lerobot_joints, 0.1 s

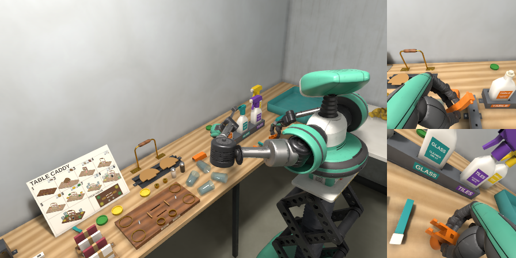R joints 31 73 -54 117 27 -60 75, 447 -324 55, 0 0 -100, 95 -32 0, 24, tips 15 25 124, 24 62 126, 6 65 125, -10 40 66, -21 39 60. L joints 112 59 -115 121 50 -47 111, 521 119 253, 17 -51 -84, -95 -32 0, 9, tips 15 -31 124, 24 -55 126, 6 -56 125, -10 -43 56, -22 -42 51. Torso joints 315. Base. Camera -373 1062 1100, 66 -54 -52, -67 -74 -7
{"right_j1.pos": 30.7, "right_j2.pos": 73.0, "right_j3.pos": -54.4, "right_j4.pos": 116.5, "right_j5.pos": 27.3, "right_j6.pos": -60.1, "right_j7.pos": 74.9, "right_grip.pos": 25, "right_thumb_x.pos": 15.3, "right_thumb_y.pos": 24.5, "right_thumb_z.pos": 124.4, "right_index_x.pos": 23.5, "right_index_y.pos": 62.4, "right_index_z.pos": 125.9, "right_middle_x.pos": 6.4, "right_middle_y.pos": 64.6, "right_middle_z.pos": 125.2, "right_ring_x.pos": -10.3, "right_ring_y.pos": 40.1, "right_ring_z.pos": 66.1, "right_little_x.pos": -21.2, "right_little_y.pos": 39.4, "right_little_z.pos": 59.6, "left_j1.pos": 111.8, "left_j2.pos": 58.9, "left_j3.pos": -115.3, "left_j4.pos": 120.8, "left_j5.pos": 50.3, "left_j6.pos": -47.2, "left_j7.pos": 111.0, "left_grip.pos": 9, "left_thumb_x.pos": 14.8, "left_thumb_y.pos": -31.5, "left_thumb_z.pos": 124.3, "left_index_x.pos": 24.0, "left_index_y.pos": -54.8, "left_index_z.pos": 126.0, "left_middle_x.pos": 6.1, "left_middle_y.pos": -56.1, "left_middle_z.pos": 125.3, "left_ring_x.pos": -10.0, "left_ring_y.pos": -42.8, "left_ring_z.pos": 56.0, "left_little_x.pos": -21.9, "left_little_y.pos": -41.7, "left_little_z.pos": 50.8, "t1.pos": 315.0, "forward.pos": 0.0, "left.pos": 0.0, "turn_left.pos": 0.0}

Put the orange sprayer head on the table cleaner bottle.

{"right_j1.pos": 30.7, "right_j2.pos": 73.0, "right_j3.pos": -54.4, "right_j4.pos": 116.6, "right_j5.pos": 27.4, "right_j6.pos": -60.2, "right_j7.pos": 74.9, "right_grip.pos": 7, "right_thumb_x.pos": 15.3, "right_thumb_y.pos": 29.5, "right_thumb_z.pos": 124.4, "right_index_x.pos": 23.5, "right_index_y.pos": 55.4, "right_index_z.pos": 125.9, "right_middle_x.pos": 6.4, "right_middle_y.pos": 59.6, "right_middle_z.pos": 125.2, "right_ring_x.pos": -10.4, "right_ring_y.pos": 40.2, "right_ring_z.pos": 66.2, "right_little_x.pos": -20.9, "right_little_y.pos": 39.3, "right_little_z.pos": 59.6, "left_j1.pos": 111.8, "left_j2.pos": 58.9, "left_j3.pos": -115.3, "left_j4.pos": 120.8, "left_j5.pos": 50.3, "left_j6.pos": -47.2, "left_j7.pos": 111.0, "left_grip.pos": 0, "left_thumb_x.pos": 16.6, "left_thumb_y.pos": -43.8, "left_thumb_z.pos": 121.1, "left_index_x.pos": 22.4, "left_index_y.pos": -47.2, "left_index_z.pos": 123.4, "left_middle_x.pos": 5.8, "left_middle_y.pos": -50.2, "left_middle_z.pos": 122.5, "left_ring_x.pos": -9.9, "left_ring_y.pos": -42.4, "left_ring_z.pos": 56.0, "left_little_x.pos": -21.3, "left_little_y.pos": -41.0, "left_little_z.pos": 51.3, "t1.pos": 315.0, "forward.pos": 0.1, "left.pos": -0.2, "turn_left.pos": 0.0}
